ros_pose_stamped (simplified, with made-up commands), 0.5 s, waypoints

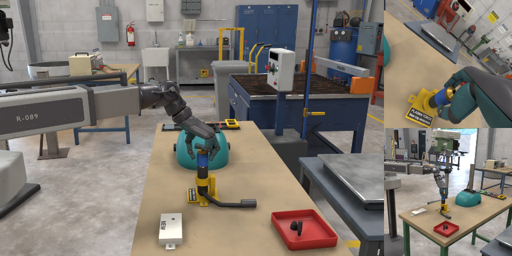R 573 445 145, -1 -1 -100, 99 11 -1, 42, tips 15 19 122, 24 76 123, 7 76 123, -9 31 78, -18 32 69. Camera 731 -547 553, -18 94 -30, 98 19 -1
pose: {position: {x: 0.5726, y: 0.4446, z: 0.1454}, orientation: {x: -0.667, y: -0.745, z: 0.007, w: 0.001}}
gripper: {position: 0.0419}
thumb: {thumb_x: 0.0153, thumb_y: 0.0190, thumb_z: 0.1222}
index: {index_x: 0.0239, index_y: 0.0760, index_z: 0.1227}
middle: {middle_x: 0.0065, middle_y: 0.0759, middle_z: 0.1230}
ring: {ring_x: -0.0086, ring_y: 0.0311, ring_z: 0.0777}
little: {little_x: -0.0181, little_y: 0.0321, little_z: 0.0690}

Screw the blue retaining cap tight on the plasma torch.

pose: {position: {x: 0.5733, y: 0.4437, z: 0.1458}, orientation: {x: -0.204, y: -0.979, z: 0.003, w: -0.001}}
gripper: {position: 0.0421}
thumb: {thumb_x: 0.0153, thumb_y: 0.0193, thumb_z: 0.1215}
index: {index_x: 0.0239, index_y: 0.0759, index_z: 0.1225}
middle: {middle_x: 0.0066, middle_y: 0.0763, middle_z: 0.1230}
ring: {ring_x: -0.0091, ring_y: 0.0310, ring_z: 0.0768}
little: {little_x: -0.0180, little_y: 0.0329, little_z: 0.0702}
